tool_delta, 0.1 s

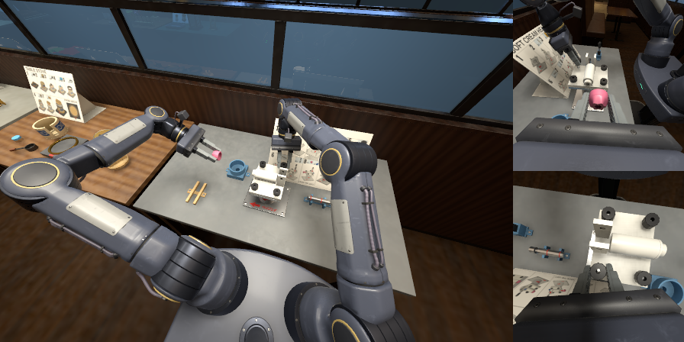R 115 551 454, -2 91 -41, -100 0 4, 27. L -150 462 430, 83 50 -24, -28 0 -96, 34. Base. Camera 743, 0 79 61, 100 0 0

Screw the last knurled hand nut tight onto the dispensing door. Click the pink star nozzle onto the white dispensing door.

R499500503500500500488 L500500500500500500489 B500500500
